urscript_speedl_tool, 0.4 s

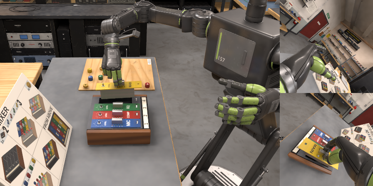R -80 616 1010, 6 100 1, 3 1 -100, 9, tips 15 36 124, 24 60 125, 7 59 125, -10 43 56, -22 41 51. L 200 363 558, -96 -9 28, 26 13 96, 96, tips 15 12 123, 21 -106 124, 4 -106 125, -13 -107 122, -28 -104 102. Base. Camera 782, 1 55 83, 100 -2 0

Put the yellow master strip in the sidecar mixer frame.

speedl(in_tool([-0.025, 0.000, 0.050, -0.04, 0.05, -0.04]), a=5) # right
rq_move(255) # right
set_thumb([0.000, 0.000, 0.000]) # right
set_index([0.000, 0.000, 0.000]) # right
set_middle([0.000, 0.000, 0.000]) # right
set_ring([0.000, 0.000, 0.000]) # right
set_little([0.000, 0.000, 0.000]) # right
speedl(in_tool([0.000, 0.000, 0.000, 0.00, 0.00, 0.00]), a=5) # left
rq_move(0) # left
set_thumb([0.000, 0.000, 0.000]) # left
set_index([0.000, 0.000, 0.000]) # left
set_middle([0.000, 0.000, 0.000]) # left
set_ring([0.000, 0.000, 0.000]) # left
set_little([0.000, 0.000, 0.000]) # left
set_base([0.000, 0.000, 0.000])
